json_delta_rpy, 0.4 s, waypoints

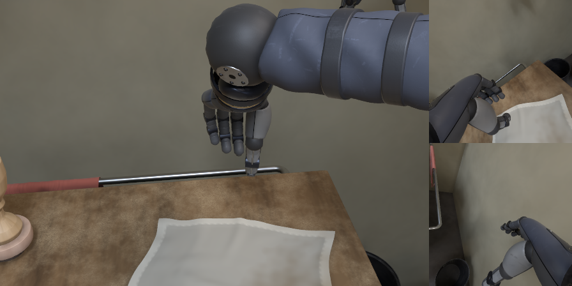R 434 79 992, 0 0 -100, 100 0 0, 96, tips 15 -12 123, 21 106 124, 4 106 125, -13 107 122, -28 104 102. L 398 503 939, -1 0 -100, -69 73 0, 31, tips 15 -26 123, 21 -71 125, 4 -73 125, -12 -75 122, -28 -77 109. Camera 82 928 1302, 56 -63 -54, -76 -65 -3

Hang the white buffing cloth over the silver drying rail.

{"right": {"position": {"x": -0.1, "y": -0.3, "z": 0.0}}, "left": {"position": {"x": 12.9, "y": 6.8, "z": -14.1}, "rotation": {"roll": 0.1, "pitch": -0.4, "yaw": -8.1}, "grip": 0.40, "thumb": {"thumb_x": -0.2, "thumb_y": 6.4, "thumb_z": 1.2}, "index": {"index_x": 0.0, "index_y": -2.7, "index_z": 0.6}, "middle": {"middle_x": 0.0, "middle_y": -1.3, "middle_z": 0.6}, "ring": {"ring_x": 0.0, "ring_y": 0.2, "ring_z": 0.0}, "little": {"little_x": 0.1, "little_y": -0.1, "little_z": -0.3}}}
